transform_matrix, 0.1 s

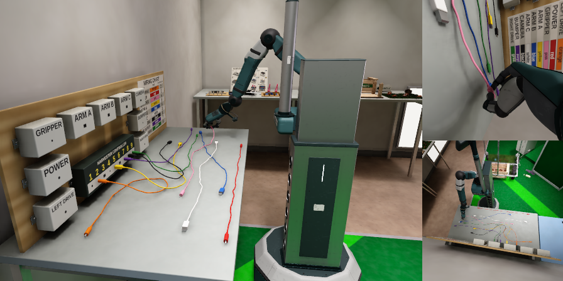R 235 555 40, 52 21 -83, -35 94 1, 3, tips 18 31 106, 19 54 108, 6 45 63. Base. Camera -1382 338 491, 94 12 -31, 13 -99 -1
matrix: -0.776 -0.349 0.525 0.235 -0.282 0.937 0.207 0.555 -0.564 0.013 -0.826 0.040; gripper: 0.003; thumb: 0.018 0.031 0.106; index: 0.019 0.054 0.108; middle: 0.006 0.045 0.063
base: 0.000 0.000 0.000

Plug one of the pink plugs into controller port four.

matrix: -0.699 -0.439 0.564 0.228 -0.405 0.894 0.194 0.558 -0.589 -0.092 -0.803 0.058; gripper: 0.001; thumb: 0.017 0.032 0.106; index: 0.019 0.051 0.106; middle: 0.007 0.045 0.065
